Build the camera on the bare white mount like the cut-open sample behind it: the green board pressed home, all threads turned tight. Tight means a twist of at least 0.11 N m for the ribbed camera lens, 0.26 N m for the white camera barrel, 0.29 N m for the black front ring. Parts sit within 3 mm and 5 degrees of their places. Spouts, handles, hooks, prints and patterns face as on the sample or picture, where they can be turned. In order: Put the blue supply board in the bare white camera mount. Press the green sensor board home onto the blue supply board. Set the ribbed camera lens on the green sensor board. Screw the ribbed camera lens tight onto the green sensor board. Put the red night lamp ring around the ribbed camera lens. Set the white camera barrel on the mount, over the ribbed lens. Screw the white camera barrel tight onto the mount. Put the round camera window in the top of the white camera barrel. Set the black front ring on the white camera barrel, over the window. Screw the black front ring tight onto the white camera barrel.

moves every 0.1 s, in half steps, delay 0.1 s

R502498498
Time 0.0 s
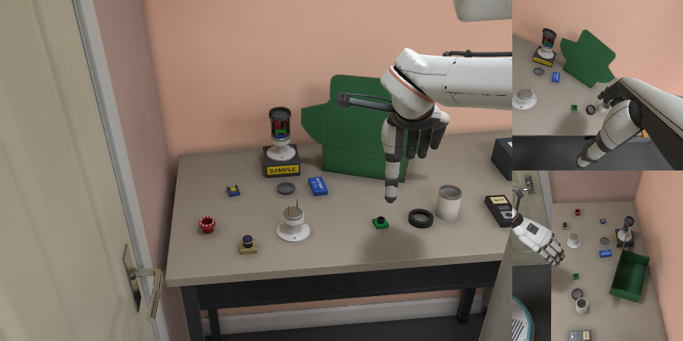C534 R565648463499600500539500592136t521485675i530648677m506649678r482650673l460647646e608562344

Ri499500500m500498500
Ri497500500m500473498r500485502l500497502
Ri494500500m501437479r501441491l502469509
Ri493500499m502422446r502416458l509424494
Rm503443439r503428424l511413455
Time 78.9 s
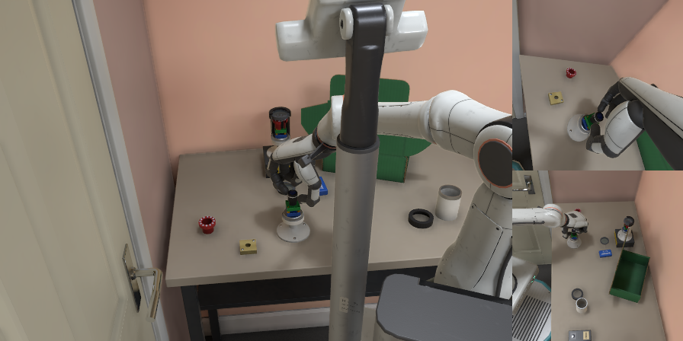C534 R514686494501600500430501571018t524539655i524595657m509561605r486557594l470555584e580589384

R500498502498452502500
R500500500498446502500
R500500500498442502500
R500500500498432502500
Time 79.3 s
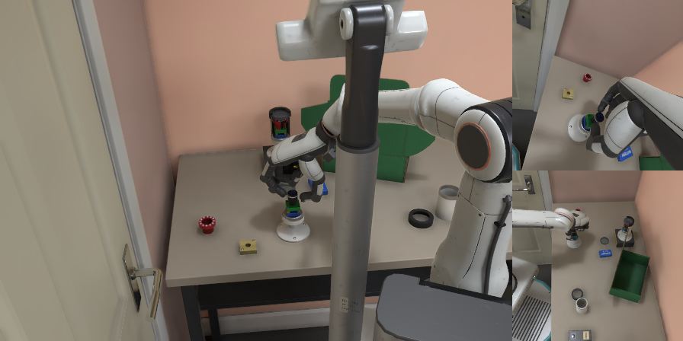C534 R514685494501600501408501539018t524539655i524595657m509561605r486557594l470555584e575588392

R500500500498424502500
R500500498496418500500
R500500498496410500500
R500502498496412500500
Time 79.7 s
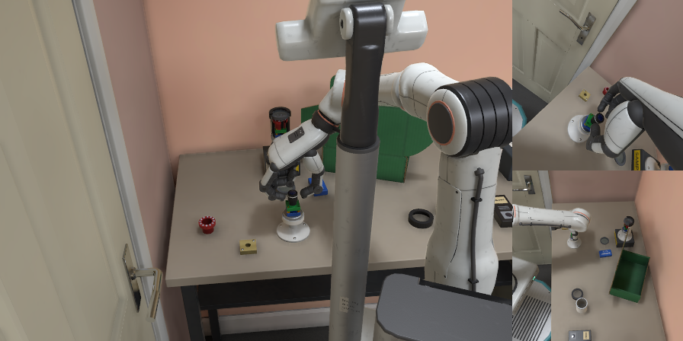C534 R513685494500600502402501482018t524539655i524594657m509561605r486557594l470555584e571588408

R500502498496416500500
R500500496496432498500
R500500496496448498500
R500500498496470498500
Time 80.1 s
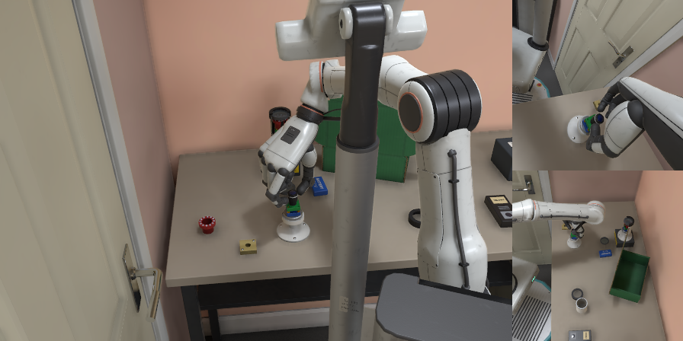C534 R513685494499600502427500431018t524539655i524595657m509561605r486557594l470555584e565592425

hold
hold
hold
hold
hold
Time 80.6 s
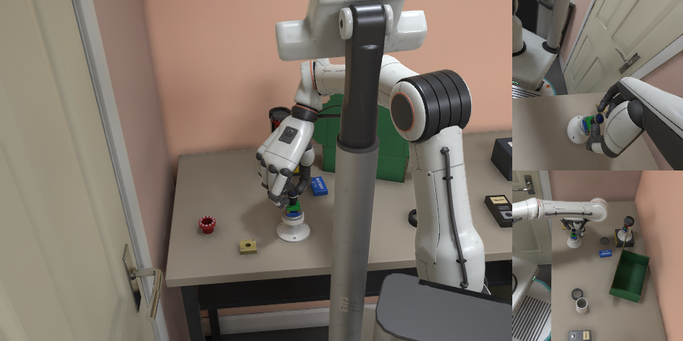C534 R513685494500600500434500425018t524539655i524595657m509561605r486557594l470555584e563594429

R502498496
hold
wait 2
Rt500504500i500495500
R502500498500502500500t500505500
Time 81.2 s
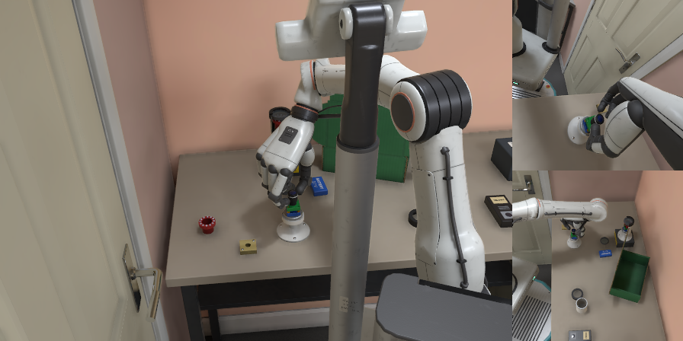C534 R513685494500600500433500425018t524539655i524594657m509561605r486557594l470555584e563594429

R502500498500504500500i500495500
R502498498500506500500i501494500
R500498498500506500500t500497500
R500498498502504500500i501494500
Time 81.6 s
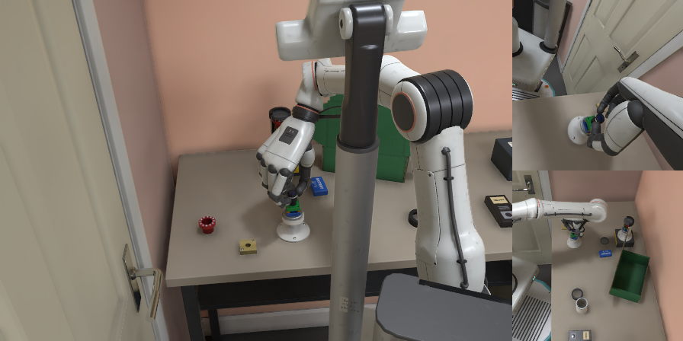C534 R513686494500600500431500428010t524544655i525588657m509561605r486557594l470555584e563594428

R502498500502504500500i500494500
R502498500500508500500i500494500
R502498500500520500500i500494499
R502498498500536500500t501509498i501495497m500500499r500500498l500500499
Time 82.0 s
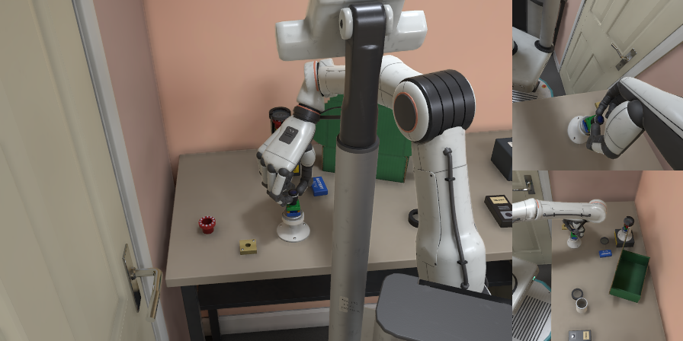C534 R513686494500600500427500432010t524540655i525582657m509561605r486557594l470555584e564593427

R504498500502558500500t502514496i502491495m500500495r500500496l501500496
R506498500502574500500t503519493i503487492r500500496
R506496500502586502500t502517493i503484490m500500495r500500496l501501496
R506496500504592502500t502516493i503482489m500500495r500500496l501501496
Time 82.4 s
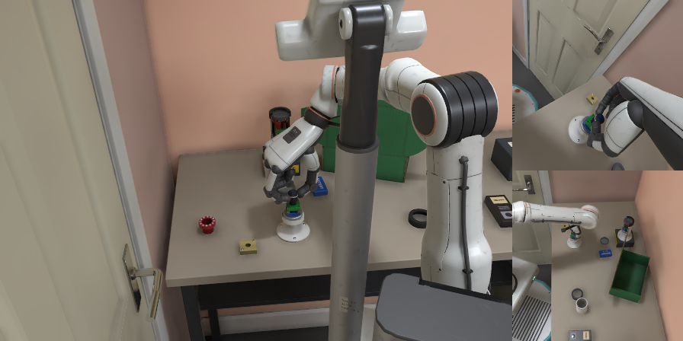C534 R513686494501600499404501472006t524544654i526583658m509561600r486557590l470556581e568590418

R508496500504586500500t502516494r500500496
R508496498504580500500m500500496r500501496l500501497
R508496498504572500500m500500496r500501496l500501497
R508496498504564500500
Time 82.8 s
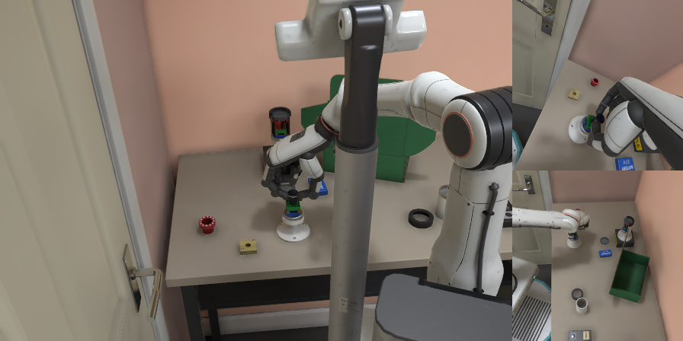C534 R513686494500600498406501534006t524545654i525584658m509562595r486557585l470557577e573588399

R508496498504556498500m500500496r499501496l500501497
R508496496504550498500
R506498496504546498500i504481489m500501497r499501497l500501498
R506498496502542498500
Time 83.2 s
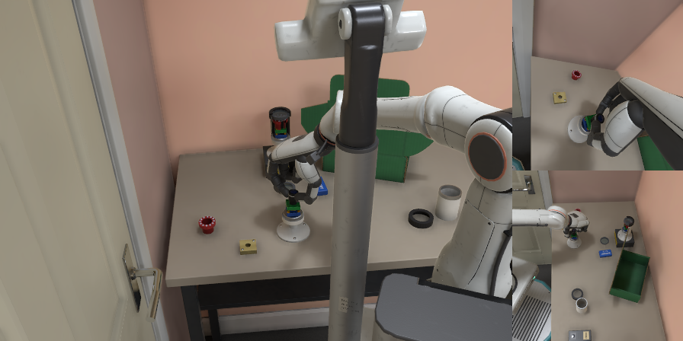C534 R514686494500600499428500569006t525546654i525584658m509562591r486558581l469558573e578589387

R506498496502540498500t500514493m500502499r500502499l500501499
R506498494502538498500
R504498494500538498500
R504500494500538498500r499502499
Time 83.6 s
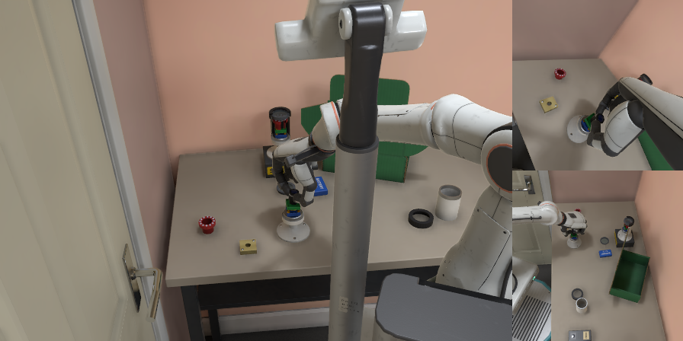C534 R514685495500600500452500588007t525546654i526584658m509564589r486560580l469559572e582589382

R504500494500538498500
R504500492500542498500
R504500492498546498500
R504500492498552498500
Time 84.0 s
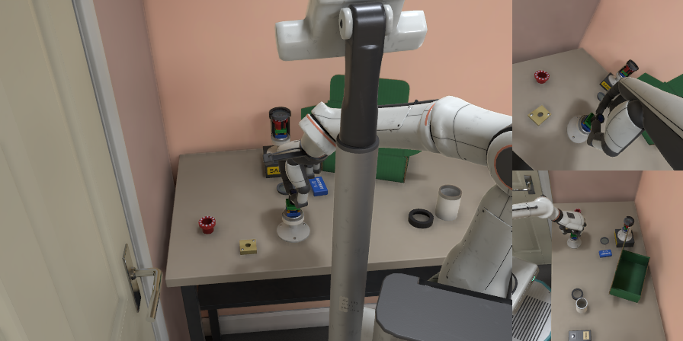C534 R514685494499600500481500598007t525546654i526584658m509564589r485561579l469560572e584589383

R502500492500562498500
R502500492500572498500
R502500492498582498500
R500502492498588498500
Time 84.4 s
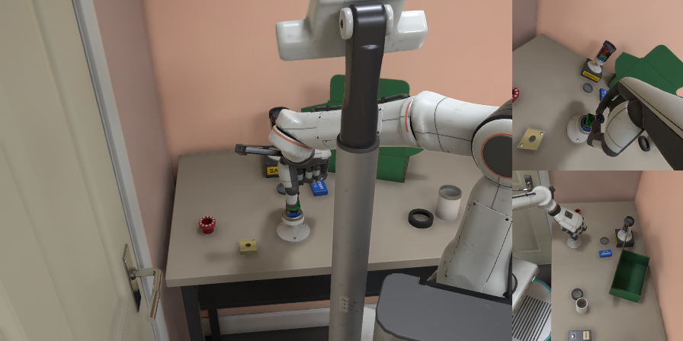C534 R515685494499600501530500595007t525546654i526584658m509564589r485561579l469560572e581588390

R500502492498594498500
R498502492498594498500
R498502492496594498500
R498502492496592498500
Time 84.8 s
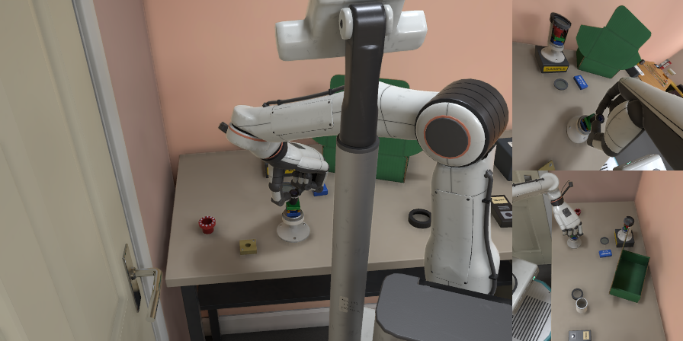C534 R515685493499600502584500554007t525546654i526584658m509564589r485561579l469560572e566588404

R498504492496594498500t500514494i504480488
R498504492498594498500
R498504494498594500500
R498504498498594500500i496482489
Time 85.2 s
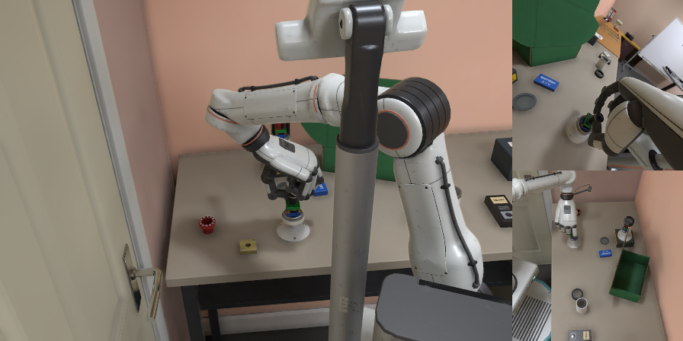C534 R514685492500600502599500487005t523546653i534582657m509564589r485561579l469560572e552593419

R498504498498592502500
R498504496498592502500t505513496
R498502494498588500500
R498502496498580500500t502510497i503488494
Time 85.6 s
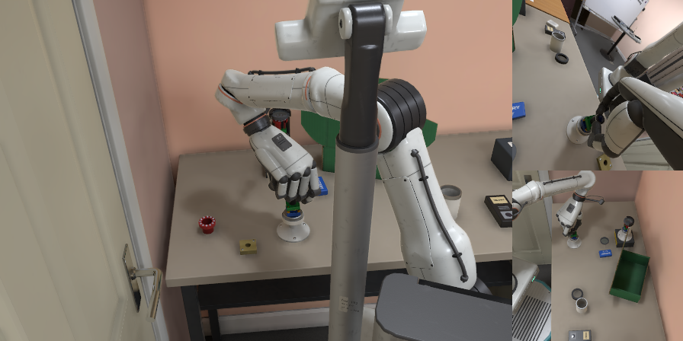C534 R514685493500600501568500427007t524544654i525582657m509564589r485561579l469560572e547599432

R500500498500564502500t500503499i501497499
R500500498500542502500t499500500i500501500
Rt499499500i499502500
R500498496500500502500t500498500i499503500
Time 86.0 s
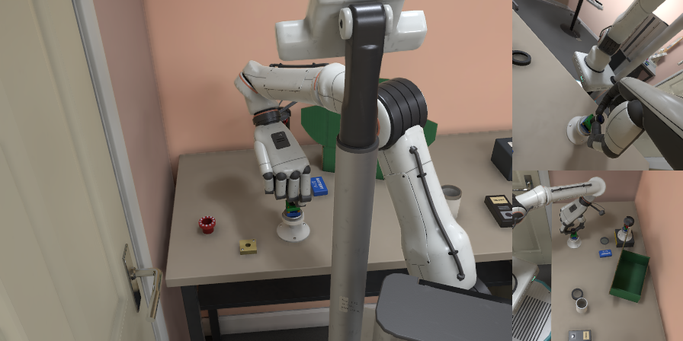C534 R513686493501600500534500406009t523543654i526583658m509564589r485561579l469560572e549601437

R500498496500494502500t500497500
R502498496500488500500t500493500i499509499m500499504r500499502l500499502
R502500498500476500500t500492500i499510499m500499508r500500505l501496504
R502498498500458500500t500496500i499508499m500499508r500498505l501498506
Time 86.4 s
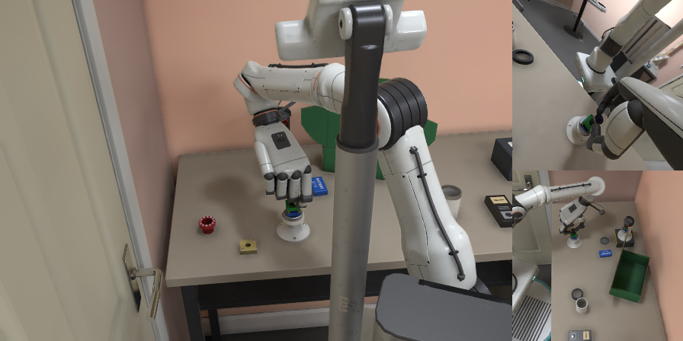C534 R513685493500600500540500408017t523538654i525589657m509563592r485560581l468559573e549601436

R502498498500438500500t501501501m500500509r501497509l501497505
R504498496500424498500t501504501m500499508l501499507
R504498496500412498500r500501505
R504498498500408498500m500500503r500500503l501501504
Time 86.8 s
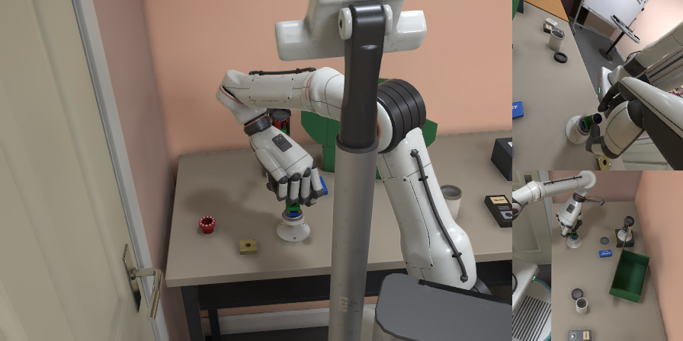C534 R514686492499600500579500438019t524537655i524595656m509562603r486557590l469555581e547599432

R504498498500406498500m500500502r500500503l501500502
R502496500502408500500r500499502l501500502
R502496500502406500500r500499502l500500501
R504496500502408500500
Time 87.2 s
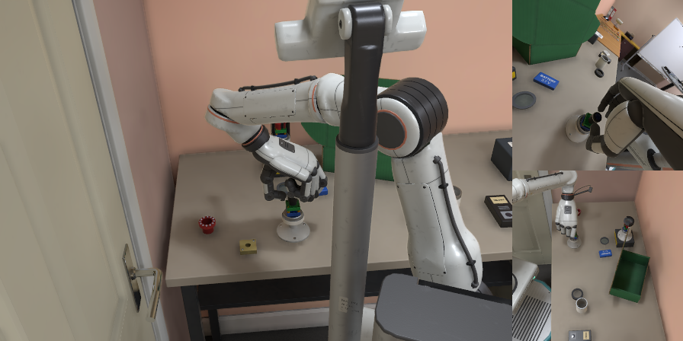C534 R514686493500600499600501505018t524539655i524595656m509562605r486558593l470555584e551594420

R504496500502408500500
R502496500502406500500
R502496502502408500500
R502496502502408502500
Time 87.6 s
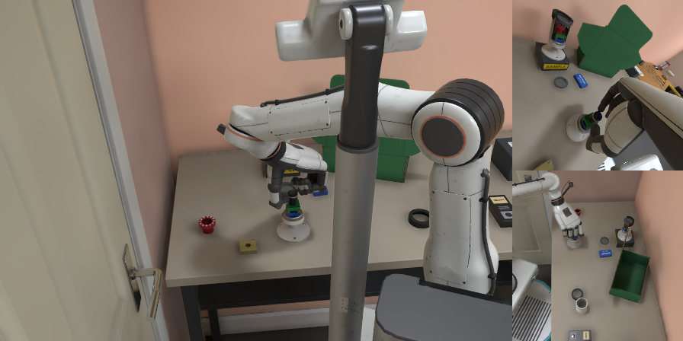C534 R515686493501600499573500568018t524539655i524595656m509561606r486557594l470556584e565589405

R502496502500408502500
R502496500502410502500
R502496500502422502500
R502498500502434504500
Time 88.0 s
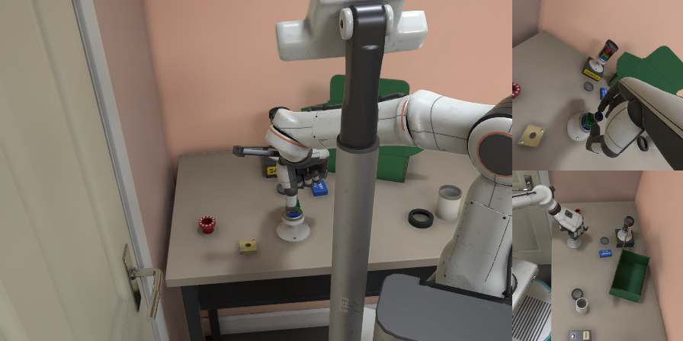C534 R515686493502600499514501599018t524539655i524595656m509561606r486557594l470556584e580588391

R502498502502442504500
R504496502502450504500
R504496502500456504500
R502496502500462504500
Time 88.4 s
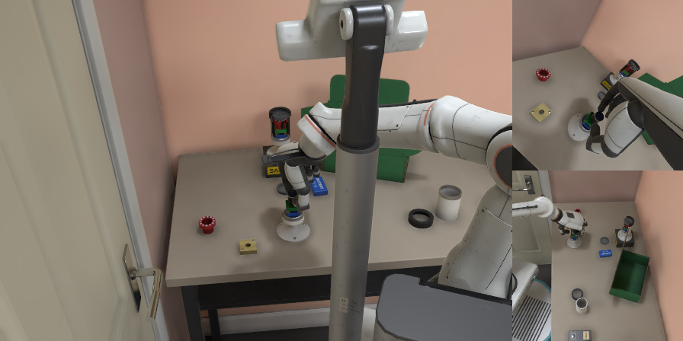C534 R515686494501600499472501596018t524539655i524595656m509562606r486557594l470556584e583589384

R502498502502462502500
R502498502502464502500
R502498502500464502500
R502498502498462502500
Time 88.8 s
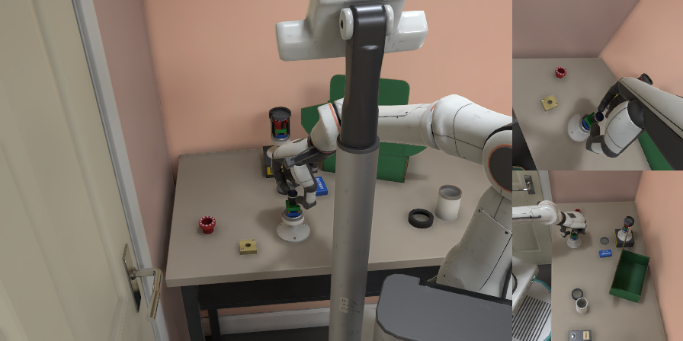C534 R514686494501600500446500584018t524539655i524595656m509562606r486557594l470556584e582589382

R502498502498462502500
R502498500500460502500
R500498500500456502500
R500500500498450502500
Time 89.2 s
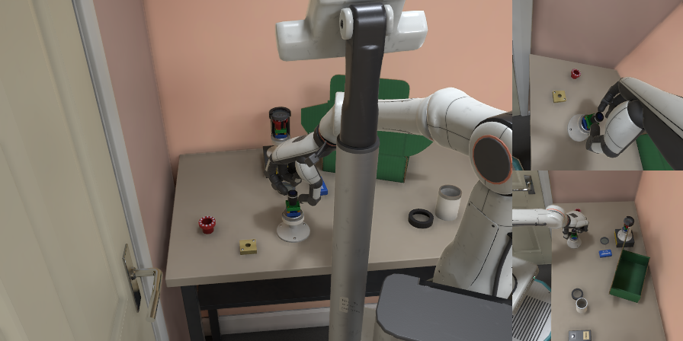C534 R514685494501600501423500564018t524539655i524595656m509562606r486557594l470556584e578589386

R500500502498446502500
R500500502498440502500
R500500500496432502500
R500502498496430500500
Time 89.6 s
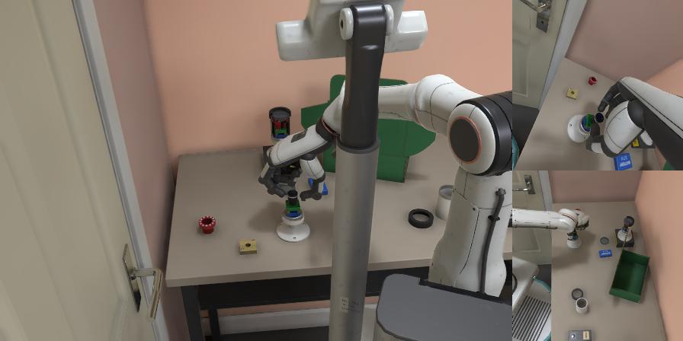C534 R513685494501600501403500525018t524539655i524595656m509562606r486557594l470556584e574588395

R500500498498440500500
R502500498496458500500
R502500498496480500500
hold
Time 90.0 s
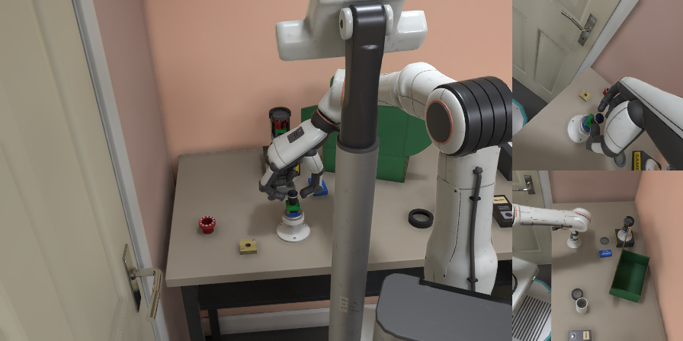C534 R513685494500600501401500486018t524539655i524595656m509562606r486557594l470556584e570589409

hold
hold
Rt500503500i500496500
R502498498500504500500t500505500i500495500
Ri501495500
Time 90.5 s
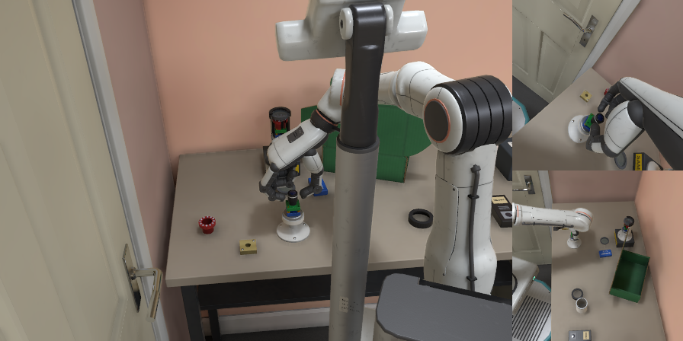C534 R513686494500600500401500486016t524540655i524593656m509561606r486557594l470556584e570589410

R502498498500504500500i501495500
R502498500500506500500i501495500
Rt500502500i500495500
R502498500500504502500t500502500i500495500
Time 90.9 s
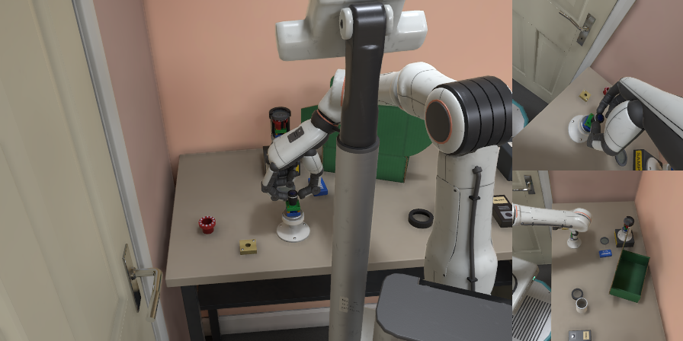C534 R513685494501600500401500490009t524544655i525587657m509562606r486557594l470556584e570589409

R502500498500508502500t500504500i499500500
R502498498502522500500t501502498i501497498m500500499r500500499
R502498498502538500500t501509496i502491495m500500496r500500496l501500497
R502498498500554500500t502514493i503484492m500499495l501501496
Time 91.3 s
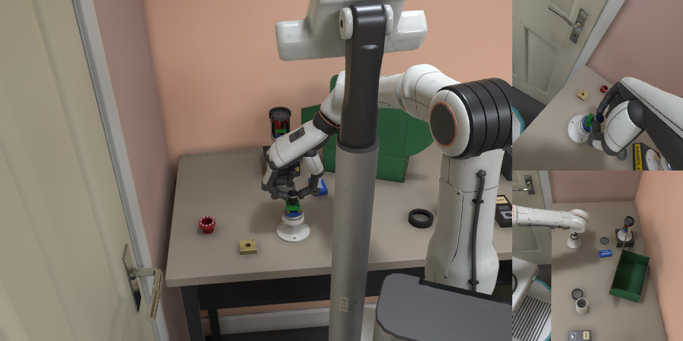C534 R513685494500600500400500502007t524545655i525586656m509562605r486557594l470556584e571588407

R504498498500568500500t502516493i503484492m500500495r500500496
R504496498502568500500t502516493i503483492m500500495r500500496l501501496
R506496498504560500500m500500495r500500496
R506498498504554498500i503482491m500500496r500500496l501501497
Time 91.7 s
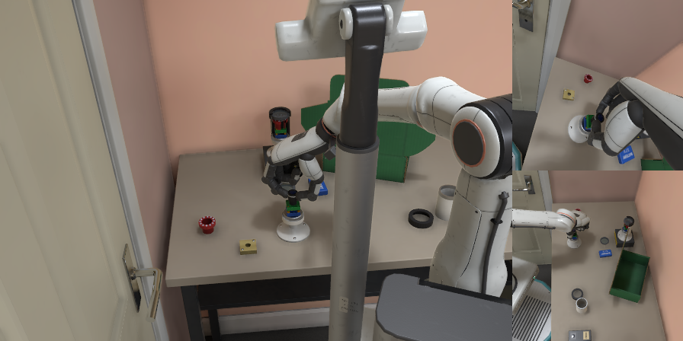C534 R513686494500600499412500548005t525547654i526585656m509561598r486557588l470557579e575588394

R504498496502548498500m500500496r499501496l500501497
R504498496502544498500m500500496r499501496l500501497
R504498496502542500500m500500496r499501496l500501497
R504498496502540500500m500501496r500501497l500501497
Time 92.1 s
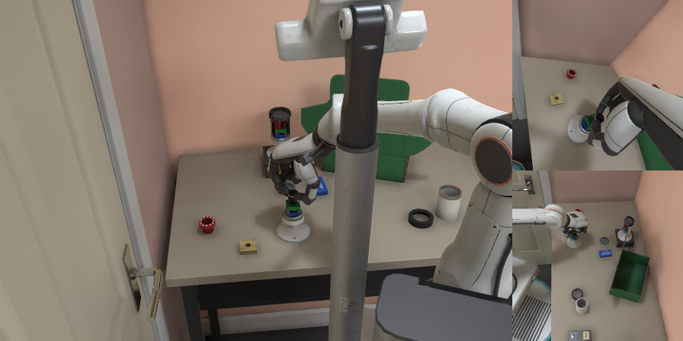C534 R514686494500600499435500576005t525547654i526585656m509561593r486557583l470558575e579589385

R504498496502536498500
R504498496500536498500m500502498r500502498l500501498
R504498496500538498500
R502500496500540498500
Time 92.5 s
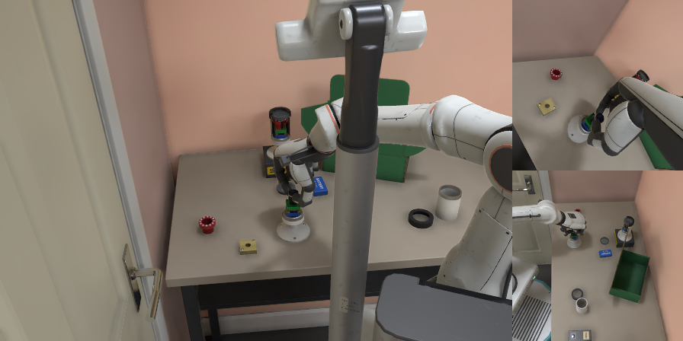C534 R514685494499600500459500591006t525547654i526585656m509563589r486559580l469559573e582590382

R502500496500542498500r499502499
R502500496500546498500
R502500494500552498500
R502500494500562498500
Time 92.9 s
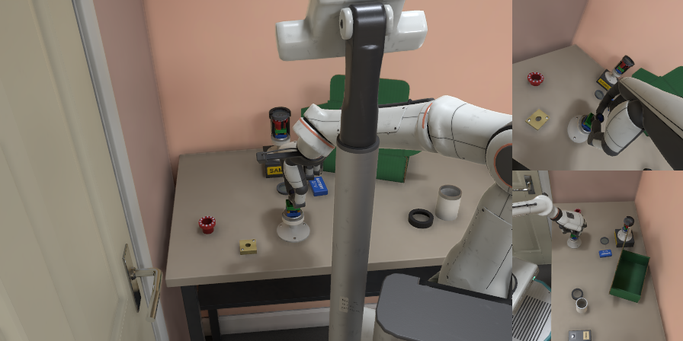C534 R514685494499600500491500600006t525547654i526585656m509564589r485561579l469560572e584589384

R502500494500570498500
R502500494498582498500
R502500494498590498500
R500500494498594498500
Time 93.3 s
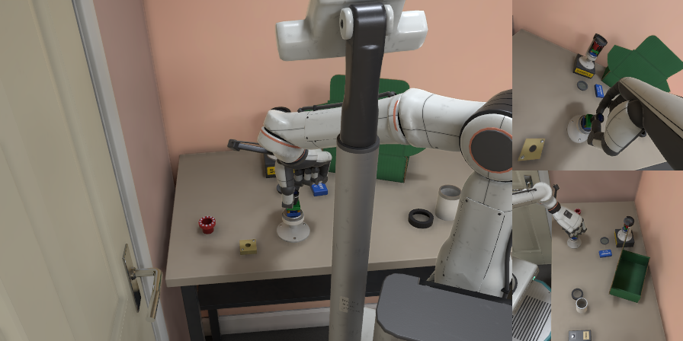C534 R515685494498600501546500589006t525547654i526585657m509564589r485561579l469560572e578588394

R500500492498596498500
R500502494496594498500
R498502494496594498500
R498504494496590498500
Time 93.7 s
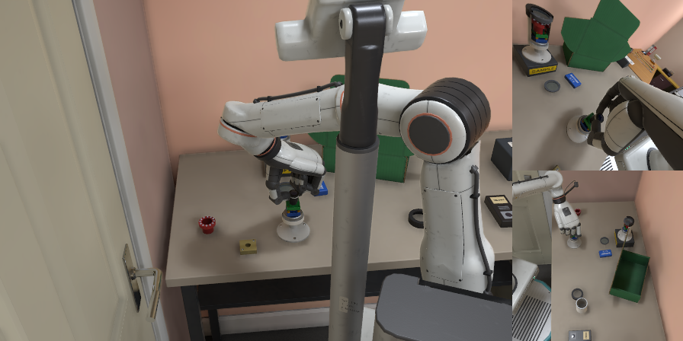C534 R515685493499600501593501537006t525547654i526585657m509564589r485561579l469560572e561589408

R500504494496582498500
R500504494496568500500
R500504494498556500500
R500504494498542500500
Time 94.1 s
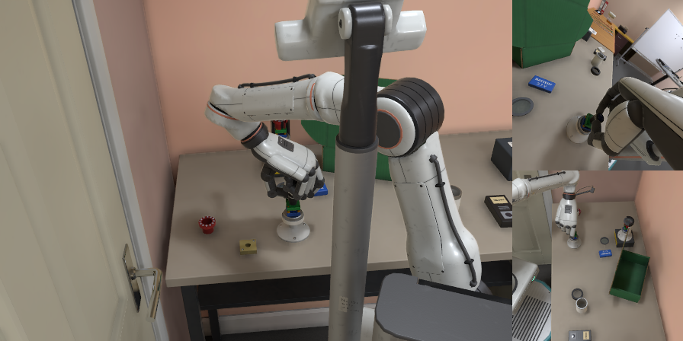C534 R514685493499600501598501482006t524547654i526585656m509564589r485561579l469560572e550594421

R498504494498532500500
R500502492498528500500
R500502492498526498500
R498502492498518498500
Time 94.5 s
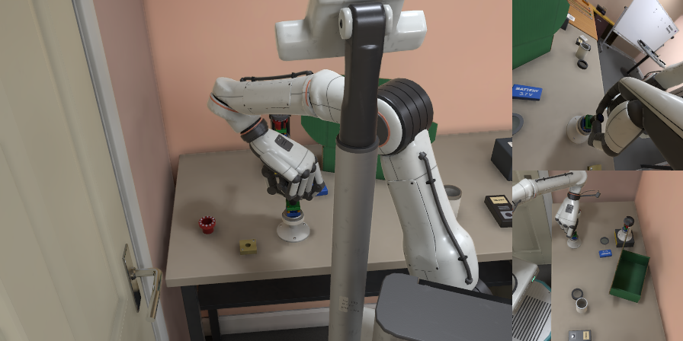C534 R514685493500600500591501459006t523546654i526584656m509564589r485561579l469560572e548597426

R498502494500512500500
R500502494500510500500
R500502492500510500500
R500502492498508500500
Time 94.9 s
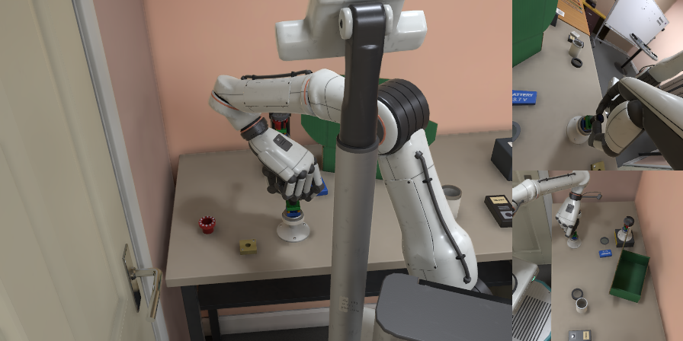C534 R514685493500600501587500451006t523546654i526584656m509564589r485561579l469560572e547598428

R498502492498508500500
R502498498500500500500
hold
hold
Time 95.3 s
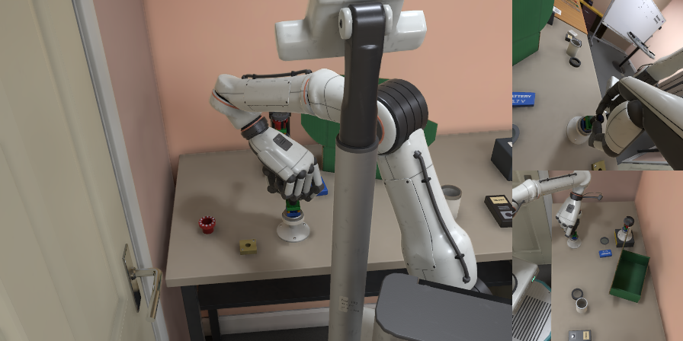C534 R514685493500600500587500450007t522546654i526584656m509564589r485561579l469560572e547598429

hold
hold
R498498494500510500500t506517494
R494498492500518500500
R494500492500522502500
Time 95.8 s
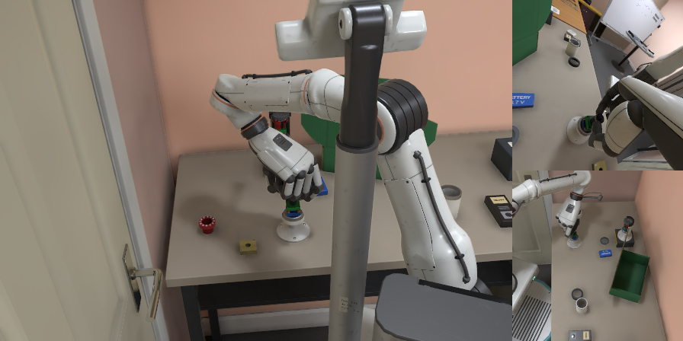C534 R514685493500600500585500447007t522546654i526584656m509564589r485561579l469560572e547598429

R502498498500496500500
hold
hold
hold
